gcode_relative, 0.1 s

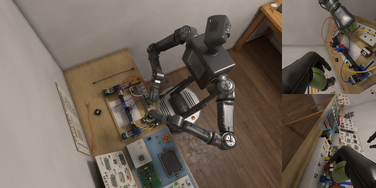R 435 33 65, 57 -1 -82, 15 98 9, 2, tips 10 35 123, 15 61 126, 7 45 63, -10 43 55, -22 42 51. L 529 191 236, 67 0 -74, 0 100 0, 10, tips 15 -29 124, 15 -65 126, 7 -44 75, -10 -40 66, -21 -39 60. Base. Camera 728 442 1424, -18 -34 -92, -91 41 3

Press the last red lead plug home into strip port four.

T1 G91 G1 X0.6 Y0.5 Z2.2 A-0.8 B0.0 C1.2 S0.0
T2 G91 G1 X0.3 Y0.0 Z-0.2 A0.0 B0.0 C0.0 S10.6
